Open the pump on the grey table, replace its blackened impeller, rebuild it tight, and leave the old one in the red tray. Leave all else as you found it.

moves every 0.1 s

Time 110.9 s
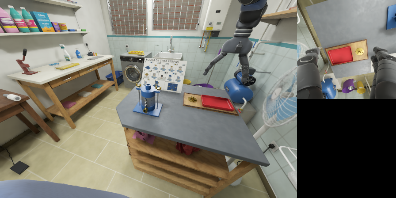C536 R606555382500600500418500557152t500408677i515590678m485590678e616458269 E534535

R498499500
E490500
E466500
E433501
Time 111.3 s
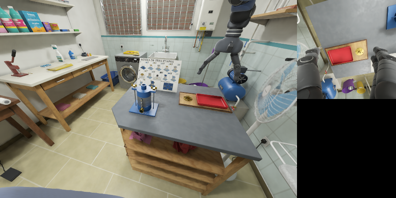C536 R594555390500600500414500551152t500408677i515590678m485590678e613458278 E530535

E402501
E381501
E376501
E387501
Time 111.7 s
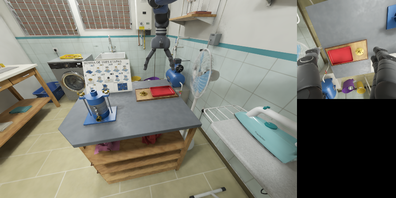C536 R506555414500600500400500504152t500408677i515590678m485590678e576458325 E502535

E415501
E450501
hold
hold
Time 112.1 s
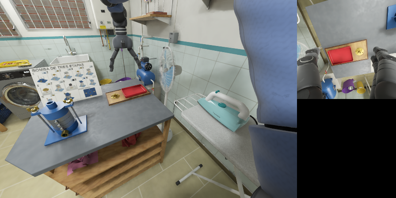C536 R464555411500600500402500481152t500408677i515590678m485590678e552458340 E489536

hold
hold
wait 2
B500501502
B501507512
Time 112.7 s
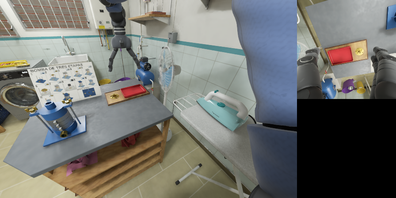C536 R463555411500600500402500480152t500408677i515590678m485590678e551458340 E488536

B503516527
B504525543
B504532556
R498499498 B504536564
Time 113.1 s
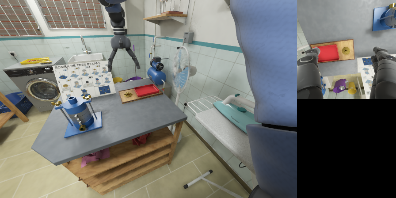C536 R462555411500600499402500480152t500408677i515590678m485590678e549458340 E488536

B505538567
B505537564
B504532557
B503525545
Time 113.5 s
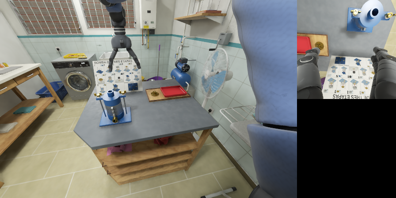C536 R463555410501600499402501480152t500408677i515590678m485590678e552458340 E489536

B503517529
hold
hold
hold
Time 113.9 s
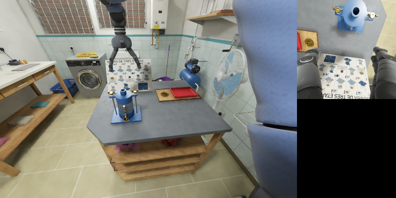C536 R464555411501600500402501481152t500408677i515590678m485590678e552458340 E489536

hold
hold
hold
hold
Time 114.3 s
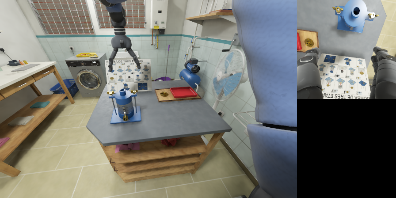C536 R463555411500600500402500480152t500408677i515590678m485590678e551458340 E488536

hold
R502499493500495500500t500505500i500495500m500495500
R504500486500488500500t500512500i500488500m500488500
R508501476500478500500t500512500i500489500m500489500
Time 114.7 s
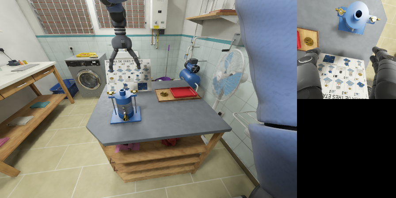C536 R464555408500600499404500472148t500414677i515584679m485584679e553457339 E488536

R512501466500469500500t500510499i500490499m500490499
R515502459500462500500t500507499i500489499m500489499e527485482
R517503456500458500500t500506500i500489500m500489500e528484479
R517503455500457500500t500506500i500488500m500488500e528485479
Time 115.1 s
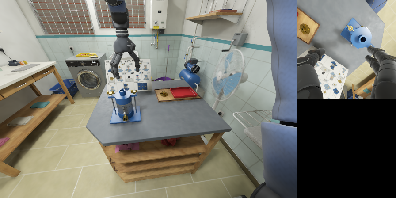C536 R470557392500600500433501426122t500425676i515570678m485570678e565450331 E488536

R517503455500458500500t500507500i500487500m500487500e531493487
R517503456499458500500t500507500i500488500m500488500e532499493
R516504459499460500500t500508500i500488500m500488500
R512503467499467500500t500508500i500488500m500488500
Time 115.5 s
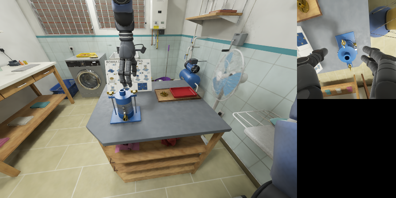C536 R478559374500600501489501401099t500434677i515556678m485556678e578447325 E488536

R508503475499476499500t500509500i500488500m500488500
R504505486499487499500t500509500i500488500m500488500
R501507493t500510500i500488500m500488500
R500505498t500510500i500488500m500488500
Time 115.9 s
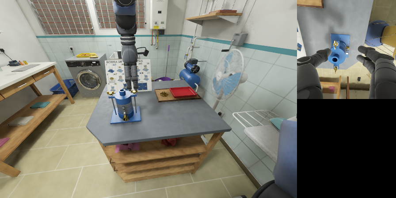C536 R480562367500600500513500401074t500445677i515541678m485541678e581447323 E488536

R500501499t500511500i500488500m500488500
Rt500512500i500489500m500489500
Rt500512500i500495500m500495500
Rt500512500i500496500m500496500
